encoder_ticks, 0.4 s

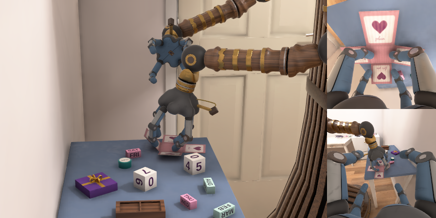R joints 99 40 -121 89 120 -69 28, 463 -166 1031, 6 98 -21, 69 -19 -69, 140, tips 0 -80 179, 80 0 179, 0 80 179, -80 0 179. L joints -14 -14 -9 100 -7 -71 -29, 480 84 846, 29 -3 -96, -58 79 -20, 75, tips 0 43 175, 42 -1 176, 5 -52 178, -50 6 178. Torso joints 645. Base. Camera 524 1665 1472, -2 -95 -31, -100 2 0
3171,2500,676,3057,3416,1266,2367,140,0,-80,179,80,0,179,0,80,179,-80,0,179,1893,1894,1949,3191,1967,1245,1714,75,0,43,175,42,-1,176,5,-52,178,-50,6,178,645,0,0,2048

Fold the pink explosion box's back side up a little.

3170,2500,677,3056,3416,1266,2367,140,0,-80,179,80,0,179,0,80,179,-80,0,179,1891,1856,1948,3206,1943,1333,1732,59,0,41,176,38,0,175,0,-39,175,-38,0,175,644,0,0,2048
